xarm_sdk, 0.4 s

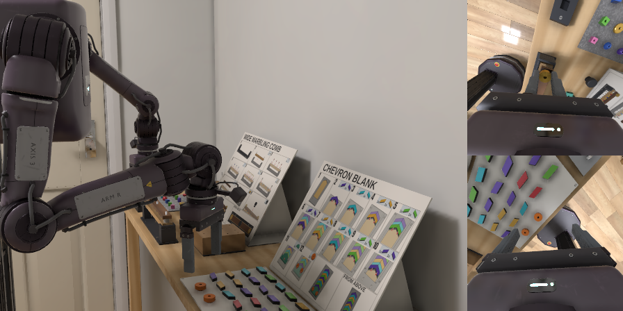R 360 -104 112, 0 0 -100, -57 -82 0, 110. L 269 608 97, 0 0 -100, 92 38 0, 24. Base. Camera 229 -1284 531, 16 97 -17, 99 -17 -1
right.set_servo_cartesian([360.5, -104.3, 111.9, 179.9, 0.0, -34.4])
right.set_gripper_position(850)
left.set_servo_cartesian([268.7, 607.5, 97.4, -180.0, 0.3, 112.3])
left.set_gripper_position(184)
base.move(0.0, 0.0, 0.0)

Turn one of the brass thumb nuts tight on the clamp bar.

right.set_servo_cartesian([360.6, -104.5, 111.8, 179.9, 0.0, -34.4])
left.set_servo_cartesian([269.3, 607.5, 97.3, -180.3, 0.0, 61.0])
left.set_gripper_position(0)
